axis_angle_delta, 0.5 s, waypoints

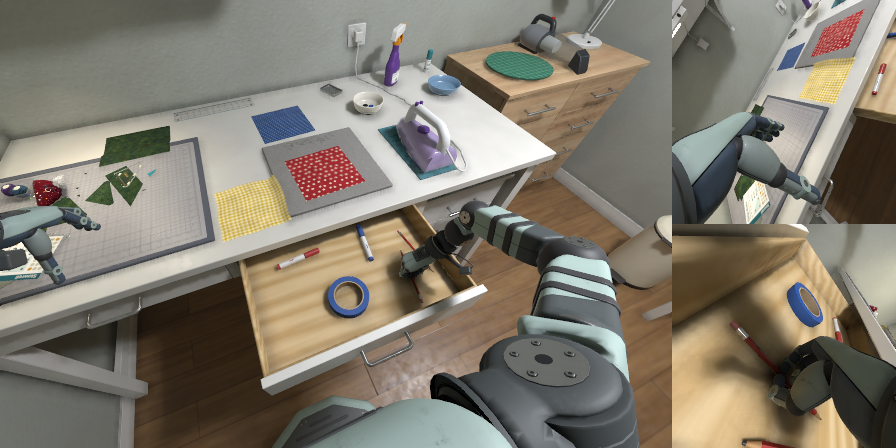R 400 -376 -3, 0 0 -100, 18 98 0, 0, tips 15 30 90, 16 46 91, 5 37 57, -9 34 52. L 504 268 364, -1 -1 -100, -94 35 1, 81, tips 13 10 103, 18 -89 104, 3 -89 105, -11 -90 102. Base. Head -22 52. Camera 123 -28 744, 57 -23 -79, -37 -93 0

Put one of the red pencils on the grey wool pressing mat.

right position: -0.1 0.0 0.9; rotation: -0.51 0.69 0.52 0.1; gripper: 0.0; thumb: 0.1 0.4 -0.2; index: 0.0 -0.3 -0.1; middle: 0.0 0.1 -0.3; ring: 0.0 0.1 -0.4
left position: 0.0 0.0 0.0
base: 0.0 0.0 0.0
